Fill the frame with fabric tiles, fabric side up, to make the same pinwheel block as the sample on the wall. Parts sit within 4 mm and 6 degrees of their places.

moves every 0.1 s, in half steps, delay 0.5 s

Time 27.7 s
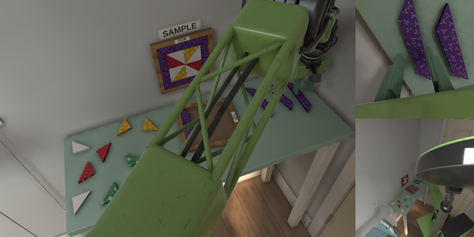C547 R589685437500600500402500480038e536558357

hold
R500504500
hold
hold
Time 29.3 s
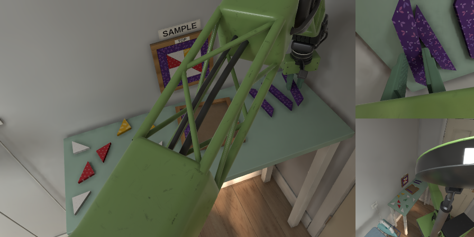C547 R575679436501600501400501504026e528545358

R385500489500564500500
R384500488500562503500
R384504488500562503500
R385510489500562500500
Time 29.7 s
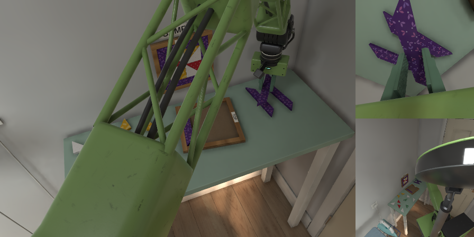C547 R549677434500600500413500549026e513532361

R397520492500556500500
R412528493499548501500
R435528493499536501500
R455524495500524500500
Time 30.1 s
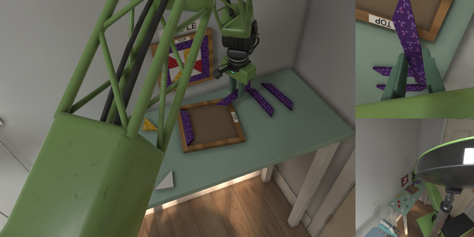C547 R523678432500600500446500584026e498524364

R476516496500514500500
R490510499500506500500
hold
hold
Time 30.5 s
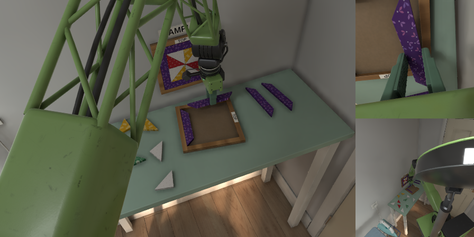C547 R504683430500600500480500598026e486524368

hold
R500502500501500496500
R500506500501500493500
R500508500501500493500
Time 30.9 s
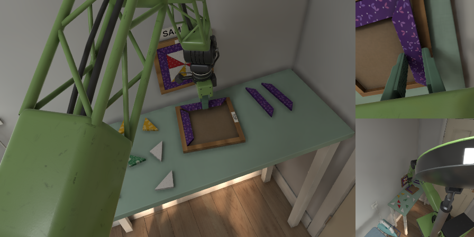C547 R500686430500600500487500599026e484526369

R501510501
R497506500500500497500
R494502500500500500500
R496502499500500506500
R499506499499500510500
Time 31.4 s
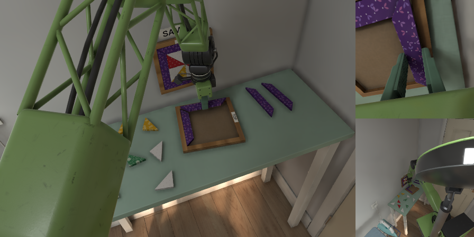C547 R500686430504600500487500599026e482526370

R499506501499500507500
R499504504
hold
hold
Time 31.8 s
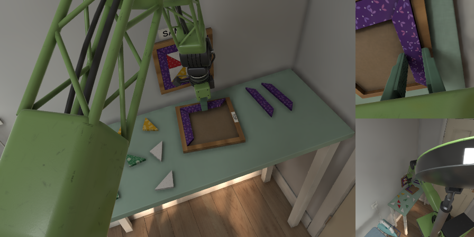C547 R500688430504600501487500599026e482527370

hold
R500500500500500500510
R500500500500500500505
hold
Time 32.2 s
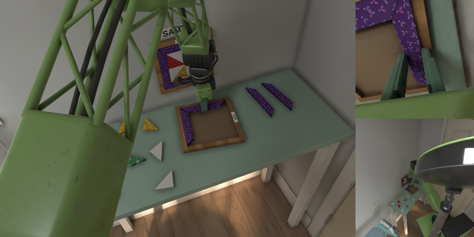C547 R499689430500600500487500599026e483528370

hold
R500498500
R504482499500502500500
R513466498500506500507
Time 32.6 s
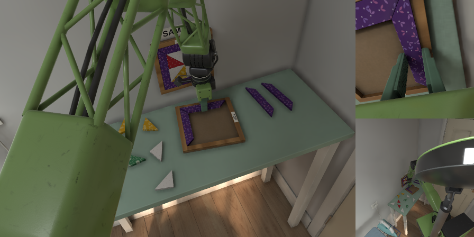C547 R499689430500600500487500599031e483528370

R535458498500516500500
R559462499500528500500
R588470504500544500500
R606480508499554501500
R615494513500558500500
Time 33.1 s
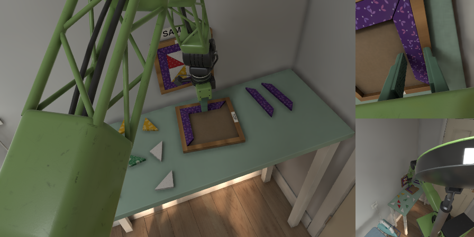C547 R500686430500600500488500599031e484525369

R615500516500558500500
R613500518500558500500
R615502516501558499500
R612506519501556499500
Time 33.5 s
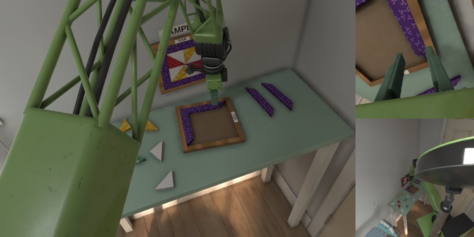C547 R516678430500600500515500599038e495523364

R608514521500556500500
R598524522500550500500
R581530520501542499500
R553528517501528499500
